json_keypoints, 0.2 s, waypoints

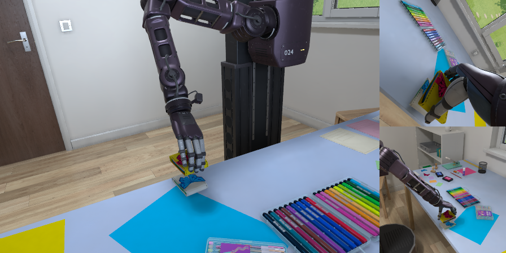R 320 -518 69, 3 -17 -99, 100 5 2, 81, tips 12 -12 103, 18 86 105, 3 86 105, -11 84 102, -23 79 90. Camera 858 -744 408, -84 36 -40, 43 90 -8
{"arm": {"points": [316.7, -497.3, 187.7, 269.9, -520.0, 68.4, 370.4, -515.0, 70.5], "thumb": [12.4, -12.1, 102.6], "index": [18.0, 85.6, 104.7], "middle": [3.3, 86.0, 105.3], "ring": [-10.6, 84.5, 101.9], "little": [-23.3, 79.3, 90.1]}}

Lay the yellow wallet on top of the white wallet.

{"arm": {"points": [314.6, -501.1, 158.1, 273.4, -523.7, 38.9, 363.4, -519.0, 40.9], "thumb": [12.4, -2.4, 105.1], "index": [17.9, 79.4, 106.0], "middle": [3.3, 82.6, 104.9], "ring": [-10.5, 83.1, 101.7], "little": [-23.3, 79.3, 90.2]}}
